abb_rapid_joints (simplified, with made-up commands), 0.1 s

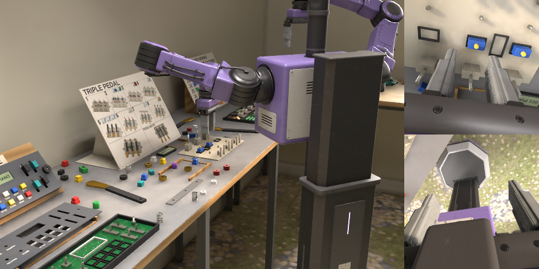R joints 141 44 86 110 87 135 -158, 333 -131 386, 0 0 -100, 0 -100 0, 94. L joints 120 55 53 124 -57 -85 126, 414 204 69, 0 0 -100, -65 76 0, 40. Torso joints 687. Base. Camera -1207 917 597, 88 -37 -30, -39 -92 0
T_ROB_R: MoveAbsJ [141.4,43.5,86.2,109.6,86.7,134.6,-158.4], v10, fine, tool0;
T_ROB_R: g_MoveTo 94.0;
T_ROB_L: MoveAbsJ [120.4,55.2,52.8,123.8,-57.0,-84.7,126.3], v10, fine, tool0;
T_ROB_L: g_MoveTo 39.9;
Set_torso [686.9];
Set_base [0.0,0.0,0.0];

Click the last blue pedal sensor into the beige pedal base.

T_ROB_R: MoveAbsJ [141.3,43.6,86.2,109.6,86.7,134.5,-158.3], v10, fine, tool0;
T_ROB_L: MoveAbsJ [119.7,54.1,55.8,119.0,-53.2,-87.9,120.8], v200, fine, tool0;
